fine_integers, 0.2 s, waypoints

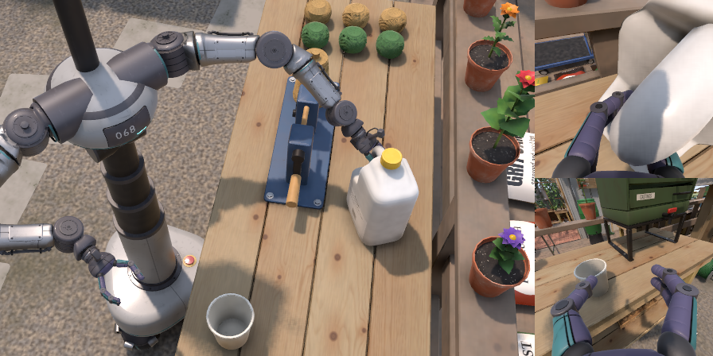R 386 -195 220, 96 20 -21, 21 -98 0, 56, tips 0 -34 96, 8 33 97, -8 33 97. L 479 477 160, 79 21 -58, 26 -96 1, 0, tips 0 -3 93, 8 5 95, -8 1 94. Camera 961 -319 1385, -43 37 -83, 64 77 1
38635,-19534,22026,-23336,-2512,-18889,5565,0,-3374,9583,760,3308,9657,-760,3334,9691,47894,47665,15967,-26655,-3626,-13849,0,0,-305,9259,760,530,9531,-760,111,9447

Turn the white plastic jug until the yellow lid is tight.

38615,-19506,22042,-23337,-2516,-18891,5614,0,-3448,9575,760,3308,9624,-760,3404,9611,47845,47817,15975,-26661,-3622,-13877,0,0,-31,9454,760,470,9569,-760,-167,9574
